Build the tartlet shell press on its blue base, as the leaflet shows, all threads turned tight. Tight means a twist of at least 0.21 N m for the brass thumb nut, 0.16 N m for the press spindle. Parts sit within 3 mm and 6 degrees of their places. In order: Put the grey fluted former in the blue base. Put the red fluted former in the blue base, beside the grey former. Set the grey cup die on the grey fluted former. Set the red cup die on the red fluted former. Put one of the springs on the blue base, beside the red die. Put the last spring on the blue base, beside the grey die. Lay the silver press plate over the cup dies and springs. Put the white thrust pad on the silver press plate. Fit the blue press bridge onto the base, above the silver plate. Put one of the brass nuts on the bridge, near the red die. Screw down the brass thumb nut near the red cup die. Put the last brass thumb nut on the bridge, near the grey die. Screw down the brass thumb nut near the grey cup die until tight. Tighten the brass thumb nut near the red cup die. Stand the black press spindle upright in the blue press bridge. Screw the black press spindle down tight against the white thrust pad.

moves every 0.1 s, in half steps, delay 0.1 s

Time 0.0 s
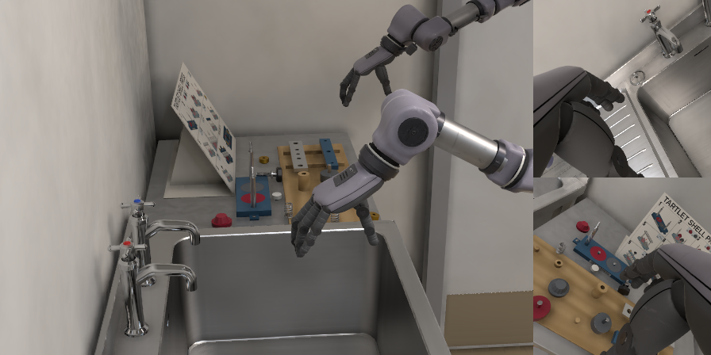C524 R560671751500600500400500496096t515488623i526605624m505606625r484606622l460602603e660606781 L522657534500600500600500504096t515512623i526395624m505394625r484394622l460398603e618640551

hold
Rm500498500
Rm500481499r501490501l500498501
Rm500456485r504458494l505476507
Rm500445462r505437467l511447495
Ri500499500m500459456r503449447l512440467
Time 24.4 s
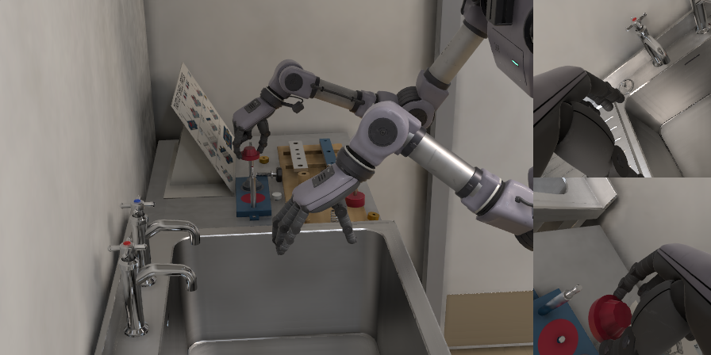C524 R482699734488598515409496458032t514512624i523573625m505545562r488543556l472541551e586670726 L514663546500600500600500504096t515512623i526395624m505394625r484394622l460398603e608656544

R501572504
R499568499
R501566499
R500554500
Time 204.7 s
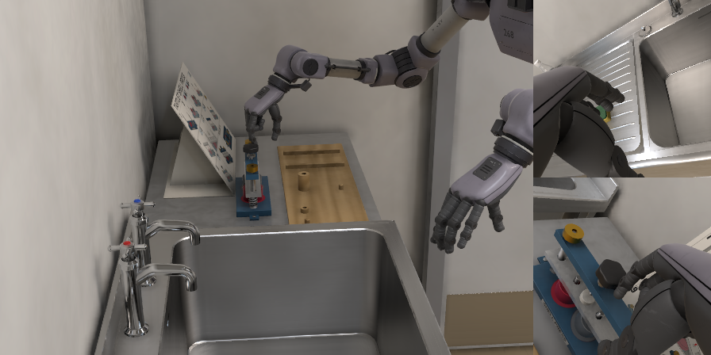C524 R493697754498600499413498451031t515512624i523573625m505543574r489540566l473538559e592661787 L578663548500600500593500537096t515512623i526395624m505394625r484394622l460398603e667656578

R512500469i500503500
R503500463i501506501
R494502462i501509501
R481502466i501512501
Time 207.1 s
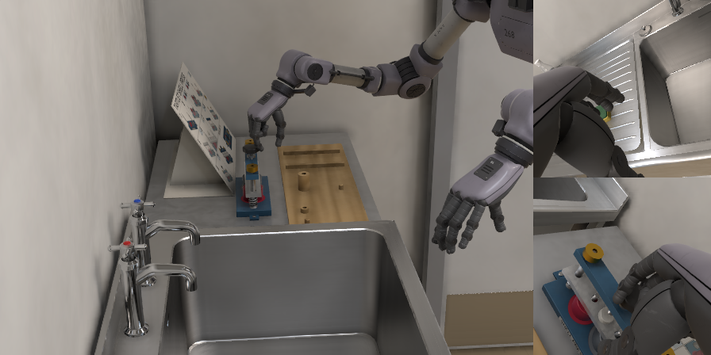C524 R493698744499600498414498450031t515512624i523572625m505543574r489540566l473538559e590666776 L578663547500600500593500538096t515512623i526395624m505394625r484394622l460398603e667656578

R463500505i502517501
R470500518
R478500524
R488500528i500495500
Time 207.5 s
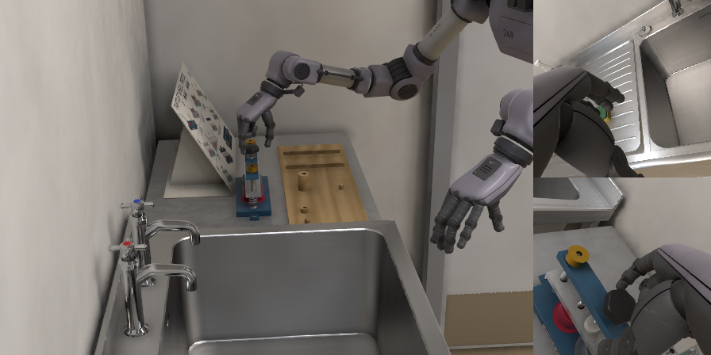C524 R486698747499600499413499450039t515512624i524589626m505543574r489540566l473538559e585664774 L578663548500600500593500538096t515512623i526395624m505394625r484394622l460398603e667656578

R497500534i500493500
R508502534i499491500
R518502533i499490500
R528504523i499488499
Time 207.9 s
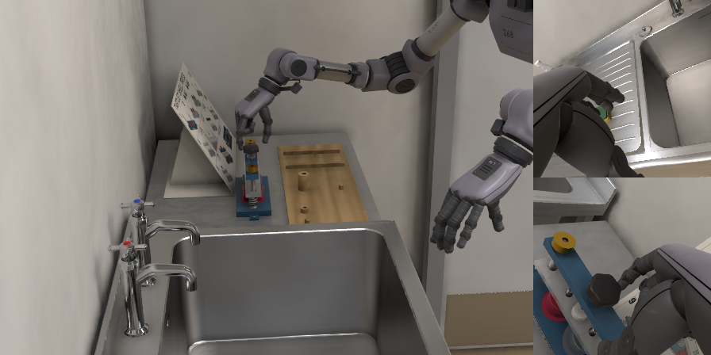C524 R486698753499600499413498450039t515512624i524589626m505543574r489540566l473538559e586662779 L578662548500600500593500538096t515512623i526395624m505394625r484394622l460398603e667656578

R535504513i499486499
R537504495i499488499
R533504482
R523502472i500500501
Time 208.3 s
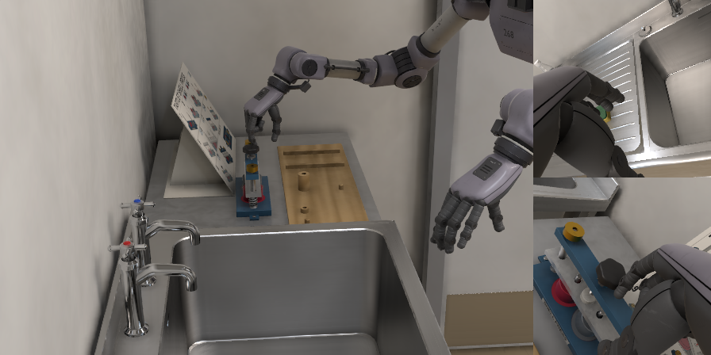C524 R492698755499600499413498451032t515512624i523574625m505543574r489540566l473538559e591661786 L578663548500600500593500537096t515512623i526395624m505394625r484394622l460398603e667656578

R513500465i501504501
R502500462i501507501
R492502460i501510501
R482502464i501513501
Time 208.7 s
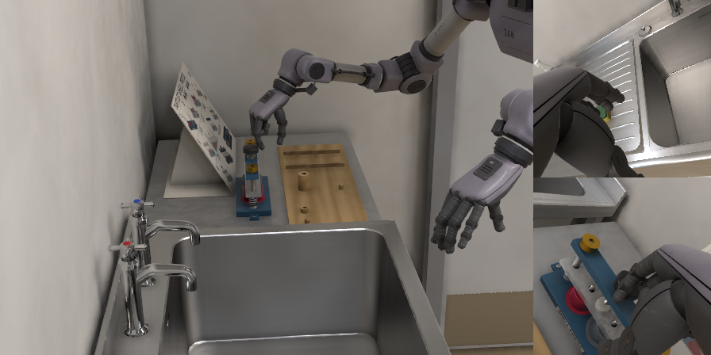C524 R495698748499600499413498450029t515512624i522568624m505543574r489540566l473538559e593664783 L578663548500600500593500537096t515512623i526395624m505394625r484394622l460398603e667656578

R472500474i502517502
R463500491i502519501
R463500505i502515500
R470500518
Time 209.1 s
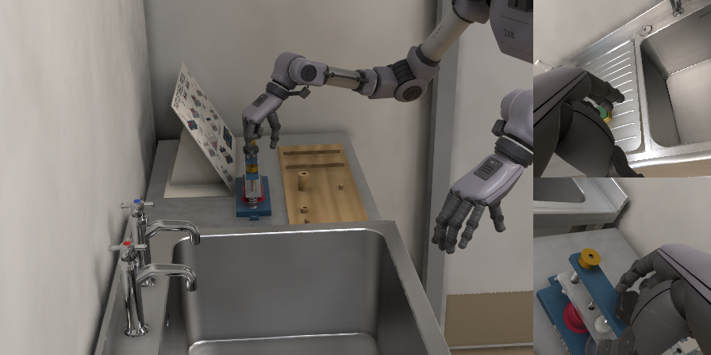C524 R488698744499600499413498450038t515512624i524587626m505543574r489540566l473538559e587665773 L578663548500600500593500538096t515512623i526395624m505394625r484394622l460398603e667656578

R477502519i500500501
R479500504i500493500
R479500487i499492500
R488500484
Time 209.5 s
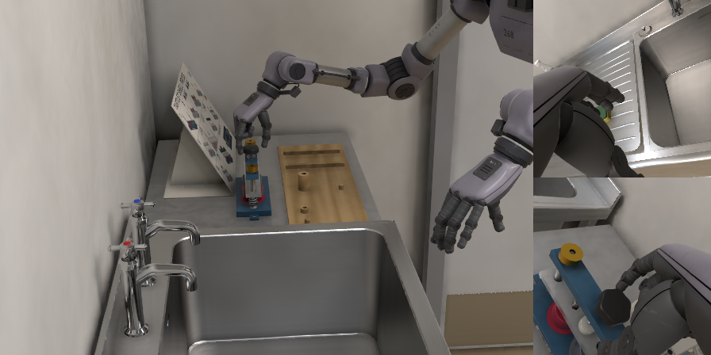C524 R484698746499600499413499450037t515512624i524585626m505543574r489540566l473538559e584664772 L578663548500600500593500538096t515512623i526395624m505394625r484394622l460398603e667656578

Ri500497500
hold
hold
R510496510
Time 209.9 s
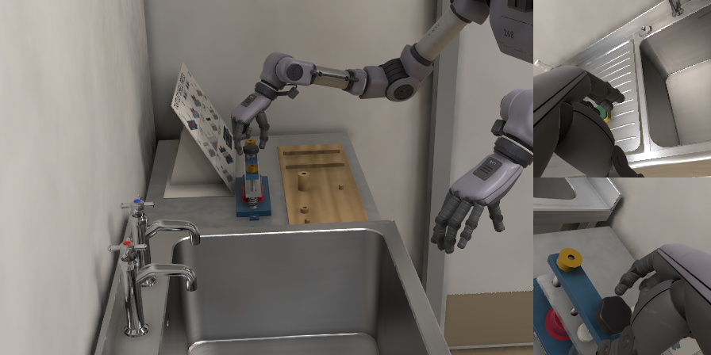C524 R483699744499600499413499450035t515512624i524580626m505543574r489540566l473538559e583664770 L578663548500600500593500538096t515512623i526395624m505394625r484394622l460398603e667656578

R518494522501502501500
R512498533
R505500537
R509502538
